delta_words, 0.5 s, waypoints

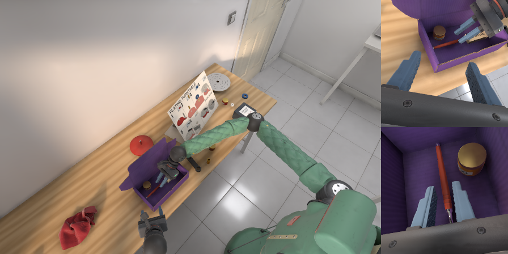R -126 1198 438, -48 72 -51, -73 0 69, 24. L -135 1029 245, -20 64 74, 97 0 26, 66. Base. Camera 1249, 3 82 56, 100 -4 0

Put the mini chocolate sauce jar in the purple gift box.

R right 65 up 78 away 43 tipaway 14 cw 10 tipleft 8 L right 75 down 31 away 93 tipnear 3 cw 4 B500500500
